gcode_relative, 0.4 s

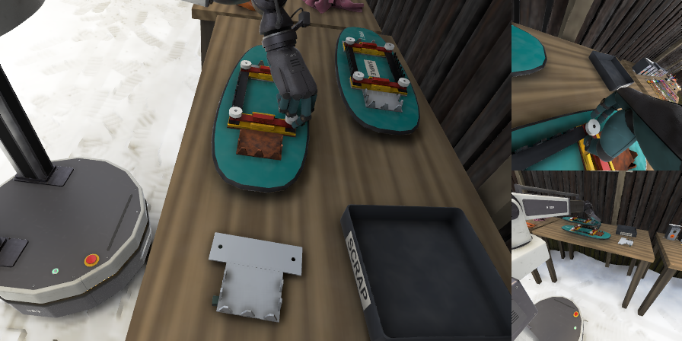R 764 -107 924, -1 2 -100, 62 -78 -2, 32, tips 15 24 122, 24 71 123, 6 70 123, -9 32 78, -18 33 69. Base. Camera 684 -661 1338, 3 68 -73, 99 7 10

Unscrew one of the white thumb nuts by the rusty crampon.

G91 G1 X0.7 Y-1.2 Z-0.3 A-0.1 B-0.1 C-49.4 S32.3
M100 (little) -0.7 0.0 1.1
